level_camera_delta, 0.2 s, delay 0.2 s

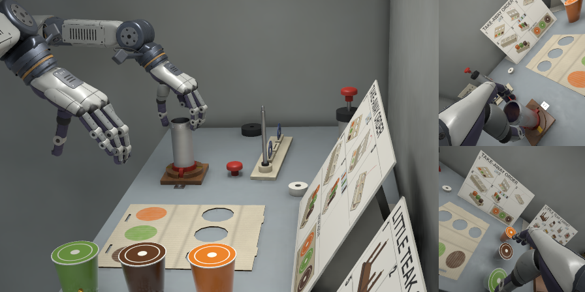R -227 363 999, 0 100 0, 96 0 -28, 96, tips 15 -12 123, 21 106 124, 4 106 125, -13 107 122, -28 104 102. L -121 480 1471, 0 100 0, -90 0 43, 61, tips 15 -8 124, 24 -84 125, 6 -85 125, -10 -40 66, -21 -39 59. Base. Camera 614, -2 35 94, 100 7 0

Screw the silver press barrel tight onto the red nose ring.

R500500500 L500500500500421500501t500501500i500500500m500501500r500500500l500500500
